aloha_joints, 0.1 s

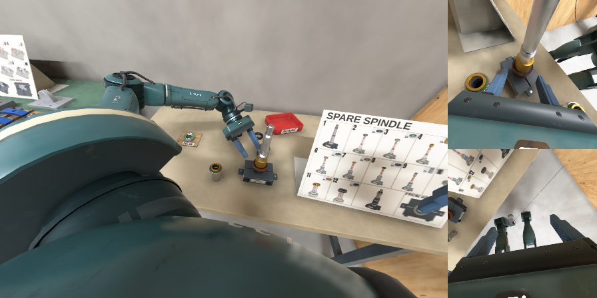R joints 110 44 -89 113 -70 98 -109, 387 -155 275, 0 0 -100, 0 -100 0, 110. L joints 76 71 -94 93 -40 65 -93, 424 262 103, -5 -79 -62, -100 7 -1, 60. Torso joints 336. Base. Head 46 46. Camera 85 58 505, 48 50 -72, 72 -69 0
[1.329, 1.247, -1.647, 1.621, -0.698, 1.137, -1.629, 0.54, 1.922, 0.764, -1.545, 1.976, -1.230, 1.711, -1.901, 1.00, 0.336, 0.000, 0.000, 0.000, 0.804, 0.803]

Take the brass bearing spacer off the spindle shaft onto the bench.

[1.322, 1.236, -1.648, 1.645, -0.709, 1.105, -1.610, 0.54, 1.921, 0.764, -1.545, 1.976, -1.230, 1.711, -1.901, 1.00, 0.336, 0.000, 0.000, 0.000, 0.803, 0.803]
